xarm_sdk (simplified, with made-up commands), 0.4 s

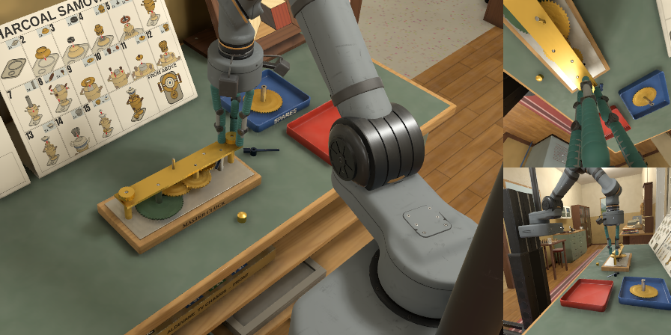R 594 -153 101, 0 0 -100, 99 10 0, 25. Base. Camera -181 618 1017, 50 -54 -67, -70 -71 5
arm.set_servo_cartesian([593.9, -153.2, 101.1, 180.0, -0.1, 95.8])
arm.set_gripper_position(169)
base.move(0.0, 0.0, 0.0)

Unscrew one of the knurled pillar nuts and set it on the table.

arm.set_servo_cartesian([593.7, -154.2, 101.1, 179.9, -0.1, 119.4])
arm.set_gripper_position(269)
